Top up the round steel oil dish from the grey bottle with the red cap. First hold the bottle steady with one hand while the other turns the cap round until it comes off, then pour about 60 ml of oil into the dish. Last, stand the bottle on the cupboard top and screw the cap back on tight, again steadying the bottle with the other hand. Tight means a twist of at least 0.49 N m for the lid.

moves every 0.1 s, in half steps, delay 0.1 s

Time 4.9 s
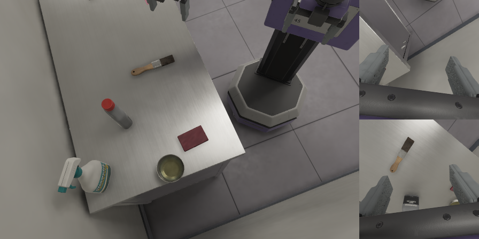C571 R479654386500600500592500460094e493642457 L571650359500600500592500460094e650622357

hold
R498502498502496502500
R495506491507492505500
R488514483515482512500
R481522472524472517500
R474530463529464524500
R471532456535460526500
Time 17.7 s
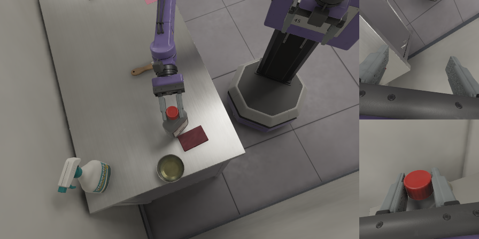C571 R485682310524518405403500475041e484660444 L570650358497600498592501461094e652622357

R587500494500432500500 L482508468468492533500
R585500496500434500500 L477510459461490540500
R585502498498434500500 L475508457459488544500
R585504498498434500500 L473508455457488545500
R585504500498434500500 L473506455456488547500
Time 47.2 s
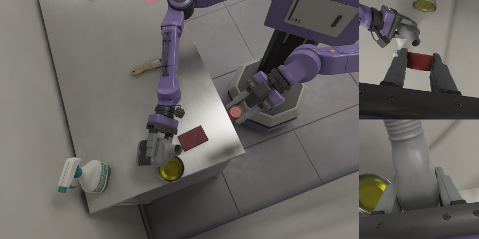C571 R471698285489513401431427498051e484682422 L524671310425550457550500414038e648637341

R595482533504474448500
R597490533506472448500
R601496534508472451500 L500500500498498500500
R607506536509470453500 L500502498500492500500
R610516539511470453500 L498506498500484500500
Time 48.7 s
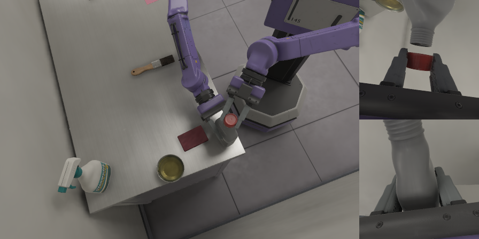C571 R526711306552517417415500447051e483673429 L522683307459550424589501453038e626635357

L502520500500498500500
hold
R500504500 L500504500
hold
hold
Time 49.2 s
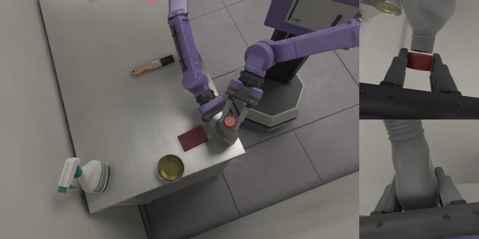C571 R526711306553517417416500446051e483674429 L522686307460550423589501454038e625636357

hold
L500500500
hold
L500502500
L500504502
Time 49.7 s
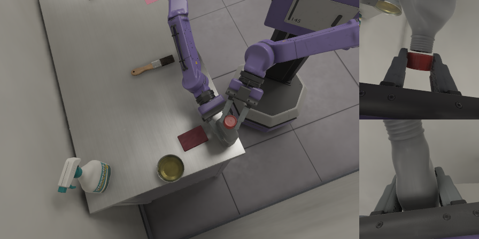C571 R526711306553517417416500446051e483674429 L522686307460550423589501454038e625636357

L502506502
L502508502
L500510500
L500512500
L500512500
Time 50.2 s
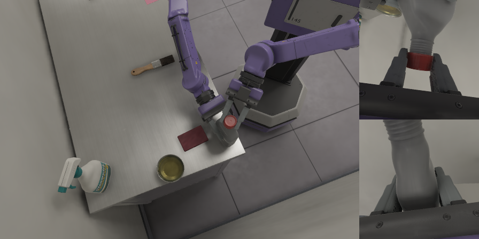C571 R526711306553517417416500446051e483674429 L522688307460550423589501454038e625636357

L500512500
L500512500e499506494
L500512498
L500510498
hold
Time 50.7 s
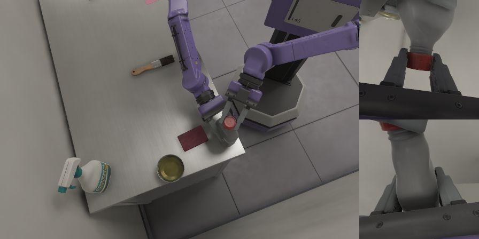C571 R526711306553517417416500446051e483674429 L523690307460550423589501454038e624637356

L500502500
hold
hold
L500504500
L500506500500502500500
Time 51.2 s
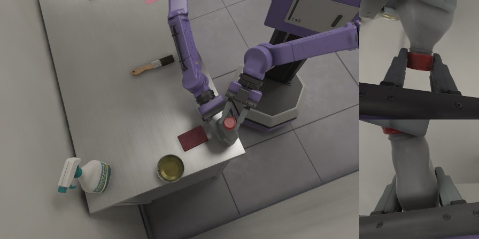C571 R526711306553517417416500446051e483674429 L523690307460550423589501454038e624637356

L498506500500514500500
L498504500500530500500
L496504500500550500500
L496504502500566500500e578504436
L496504504500574500500
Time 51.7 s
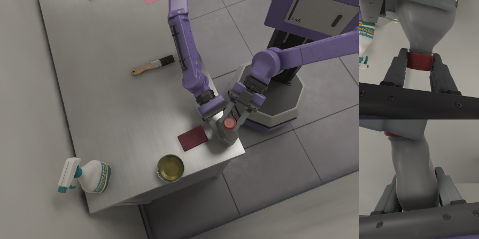C571 R526711306553517417416500447051e483673429 L522691307443550435575501434038e633636350

L496506504500574500500
L496506504500568498500
L496506504500562498500e548532453
L495506506500556498500e545562441
L496504504500554500500
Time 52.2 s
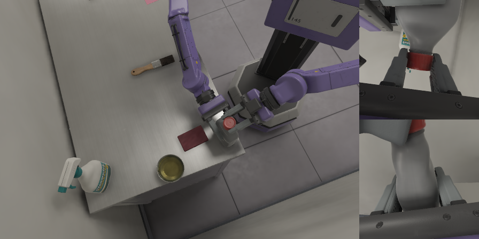C571 R526711306552518417415500447051e483673429 L521691308419550470535501406038e646642338

L498504504500556500500
L498504502500560500500
L500504502500566500500
L500504502500572500500
L500504502500576500500
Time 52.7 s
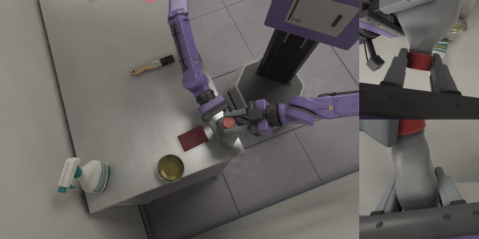C571 R526711306552518417415501447051e483673429 L521691309414550508491501400038e649670326

L500504504500570500500
L500504502500558502500
L500504502500540502500
hold
L500504498500508500512
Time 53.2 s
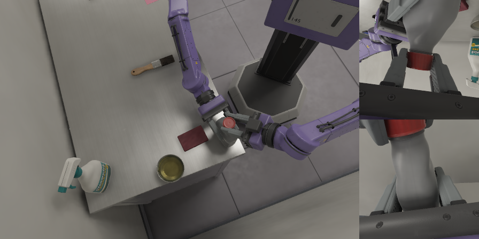C571 R526711305553517417415501447051e483673429 L521691310424550541453501412038e634677331

hold
hold
hold
L498498500498488500500
L498498500498468500500e562502473
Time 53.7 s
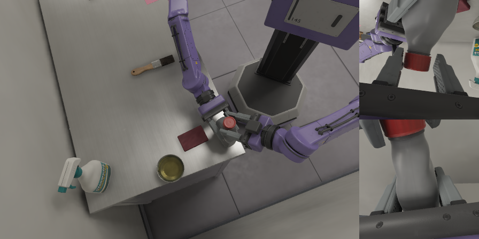C571 R526711306553517417416500446051e483674429 L521691310423550540454501411050e634677331

L498500498498442500500
L500500496498418500500
L500500496498414502500
L502500498500424502500
L500502500500436502500
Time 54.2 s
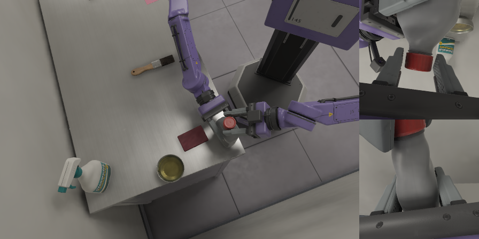C571 R526711306553517417416500446051e483674429 L520691309414551496504500400050e650663327

L500502496502444502500
L503500494500448500500e443342612
L507498489500450500500e444388602
L507498489500450500500e456440567
L505500491500452500500e467478539
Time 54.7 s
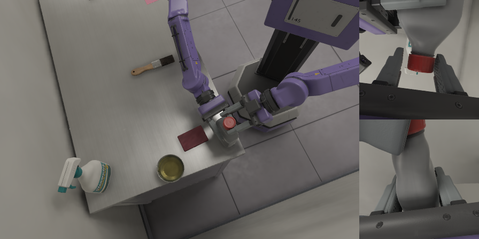C571 R526711306553517417416500446051e483674429 L521692309421550465541500409050e641635346

L503498492500448502500
L501498494500434500500
L500498496500418500500
L502500498500418500500e410508568
L504500500500430500500e427524542
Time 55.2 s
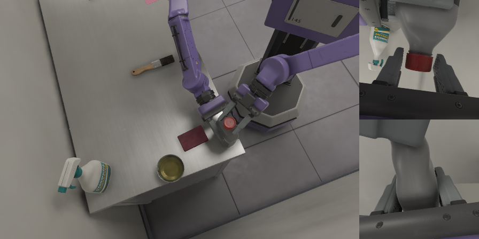C571 R526711306553517417416500446051e483674429 L522691307447550432579500438050e628633357

L504502500500456500500
L504502500500478500460
L502502500500494500460
L500502502500500500461
hold
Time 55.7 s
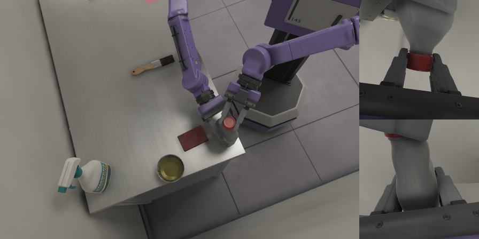C571 R526711306553517417416500446051e483674429 L522691307460550423589500455038e622636359

hold
L498502500502514498500
L498502500502530498500
L496502502502552500500e564490449
L498502504500564500500
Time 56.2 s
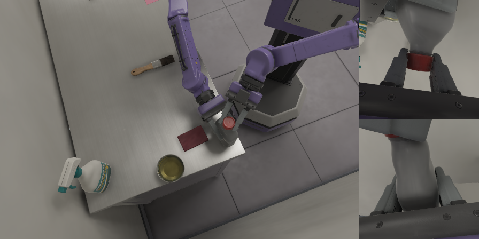C571 R526711306553517417415500447051e483673429 L522691307450550429582500442038e628635356

L496502504500572500500
L497502506500574498500e576518432
L497502506500566498500
L497504506500558498500
L497502506500552498500e542546448
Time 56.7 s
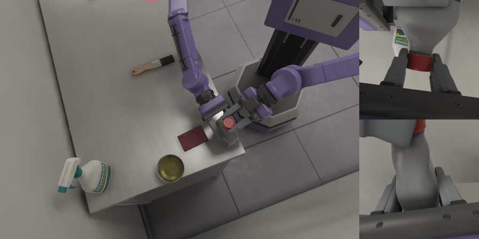C571 R526712306552518417415500447051e483673429 L521691308422550463543500410038e642638343

L497502506500552498500
L498502504500552500500
L500502504500556500500
L500500504500564500500
L500500504500570500500
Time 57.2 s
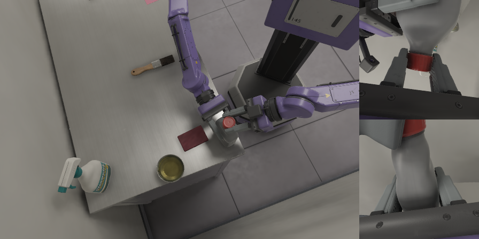C571 R526711306552517417415500447051e483673429 L521691309414550496505500400038e650662327

L502500504500576500500
L502500504500572502500
L502500504498562502500
L502500504498546502500
hold
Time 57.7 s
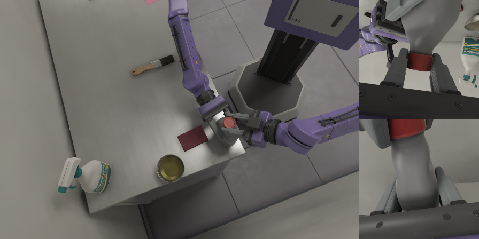C571 R526712305553518417415500447051e483673429 L521691310422550537457501410038e637678329

hold
hold
hold
hold
hold
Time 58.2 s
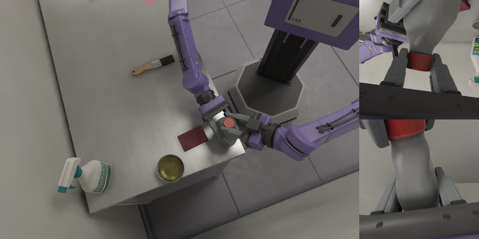C571 R526712306553517417415500447051e483673429 L521692310423550540454500411038e635678330

L498500498
hold
hold
hold
L498500498500500500512
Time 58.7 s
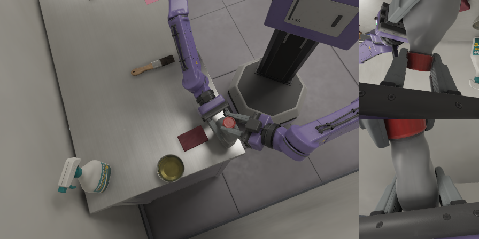C571 R526712305553517417415500447051e483673429 L521692310423550541453500411038e634678330

hold
hold
hold
hold
Le496512500
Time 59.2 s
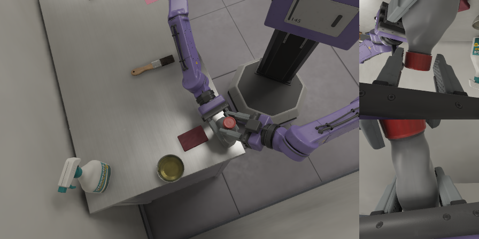C571 R526712306553517417416500446051e483673429 L521691310423550541453500412050e634677331

hold
L500502500500496500500e504524496
L498502498500478500500e538522482
L499500494498454500500
L499498492498426498500e597474465
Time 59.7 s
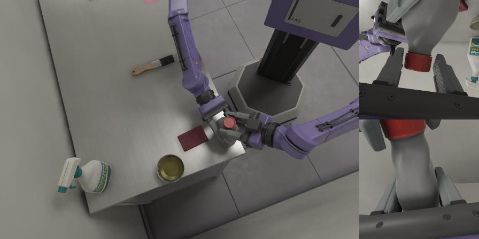C571 R526712306553518417416500446051e483673429 L520692310420550532463500407050e639681328

L501500494500412500500e590440474
L500500498500412502500
L500500498500422504500e529388511
L500500496500428502500
L503500494502428500500
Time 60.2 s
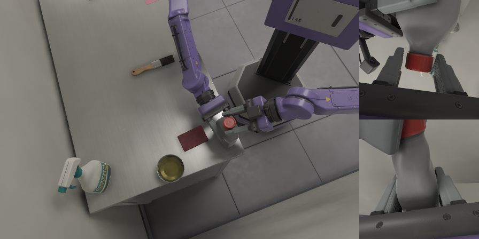C571 R526712306553517417416500446051e483673429 L521692309416550481522500403050e650663327

L503500492502424500500
L503498490500416500500
L503496490498408502500
L503496492498406502500
L505496494498418502500
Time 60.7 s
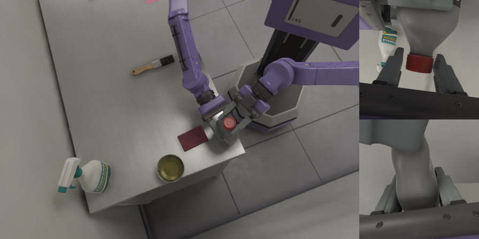C571 R526712306553517417416500446051e483673429 L521692307441550437574501432050e636650338

L504498498498440500500
L504498500498466498500
L502500500500484498460
L502498498500494500460
L500500500500498500490
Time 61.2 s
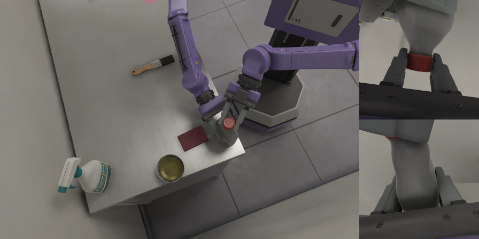C571 R526712306553517417416500446051e483673429 L522692307461550423589500455038e626649345

L500500500500500500490
L498500500500506500490e509506489
L498500500502518500500e525506477
L496500502502534500500
L496500502502550500500
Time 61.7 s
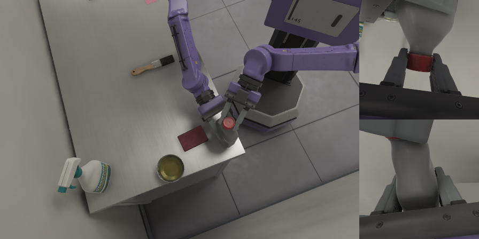C571 R526712306553518417415500447051e483673429 L522692307454550426585500447038e629649342

L496500504500560500500
L496500504500564500500e576522450
L495500506500566500500
L497500506500566500500
L497502506500566500500e552532470
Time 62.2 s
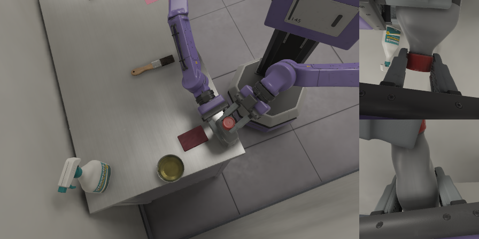C571 R526712306552518417415500447051e483673429 L521692308426550455552500415038e645653332

L497500506500566498500
L497500506500564500500
L498500504500564500500
L498500504498566500500
L500500504498566500500
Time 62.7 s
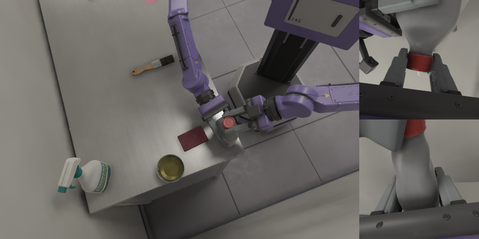C571 R526712306552518417415501447051e483673429 L520692309414551494507501400038e650667326

L500498504498568502500e458594501
L500498504498566502500
L502498504498564502500
L502498504498554502500
L502498504498540502500
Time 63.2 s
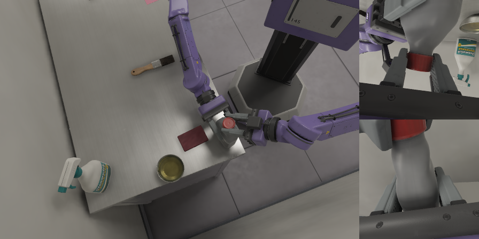C571 R526712305550518416414501449051e483674429 L521692310420550533463501407038e639680328

L502498504498524502500
hold
hold
hold
L504498500498506500524
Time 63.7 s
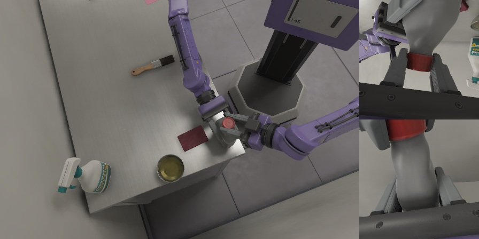C571 R525712305550518415414500449051e483674430 L520692310422550539455501410038e634680330

hold
hold
hold
R500502500500500498529
L504498498
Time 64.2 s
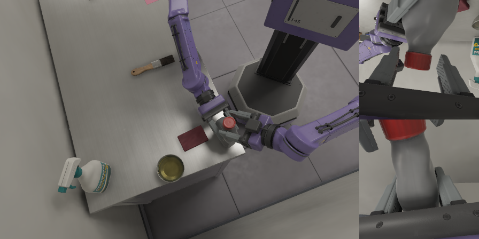C571 R526712306553518417416500447063e483673429 L521692310423550540453500412062e633680331

L511492495
R497496506 L523478489
R494494513 L536466482500500500507
R485490526 L547454475
R475486539500500500503 L554444472500500500509
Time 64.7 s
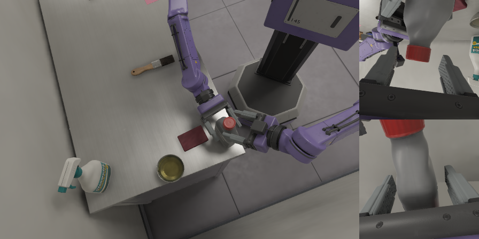C571 R525711307553517417415500447080e482673431 L526687307423550540453500412069e637678329

R468478553 L558436470
R463470562500500500506 L558432470
R460460566 L549442475
R458454566 L536456482
R465458556 L519476490
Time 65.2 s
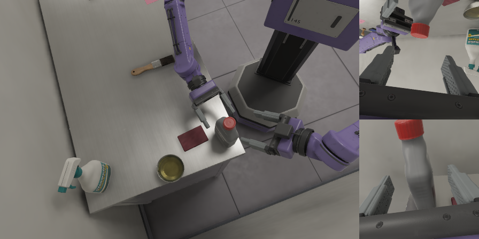C571 R517705320552517416415500447089e482670446 L537674302423550540453500411078e643672327

R473470541500498500500 L509490495
R485482524
hold
hold
hold
